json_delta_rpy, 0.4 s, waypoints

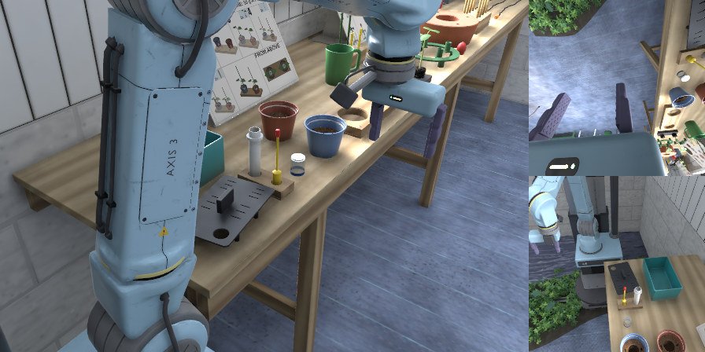R 441 -104 286, 0 0 -100, 0 100 0, 72. Base. Camera -174 -341 626, 68 49 -55, 59 -81 1

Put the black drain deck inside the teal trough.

{"arm": {"position": {"x": 0.0, "y": 1.8, "z": 0.2}, "rotation": {"roll": -0.1, "pitch": 0.0, "yaw": 0.0}}, "base": {"forward": 0.0, "left": 83.6, "turn_left": 0.0}}
